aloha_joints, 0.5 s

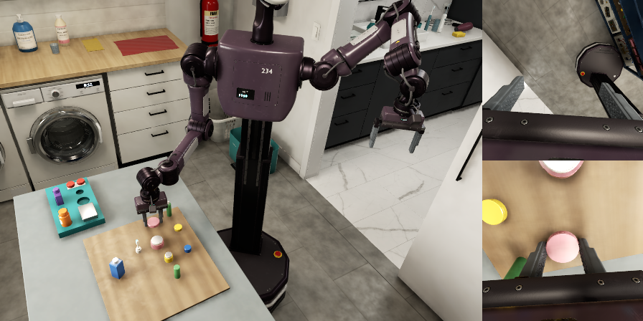R joints -8 -2 9 98 39 -89 101, 380 -323 22, 0 0 -100, 52 -85 0, 46. L joints 22 135 -16 120 -77 41 109, 308 452 451, 0 0 -100, 0 -100 0, 110. Torso joints 912. Base. Camera 1331 112 1085, -79 -10 -60, -16 99 5
[0.391, 2.356, -0.285, 2.094, -1.345, 0.718, 1.905, 1.00, -0.144, -0.027, 0.163, 1.712, 0.673, -1.562, 1.757, 0.42, 0.912, 0.000, 0.000, 0.000]

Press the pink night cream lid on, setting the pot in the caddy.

[0.391, 2.356, -0.285, 2.094, -1.345, 0.718, 1.905, 1.00, -0.137, 0.002, 0.130, 1.725, 0.687, -1.594, 1.779, 0.33, 0.912, 0.000, 0.000, 0.000]
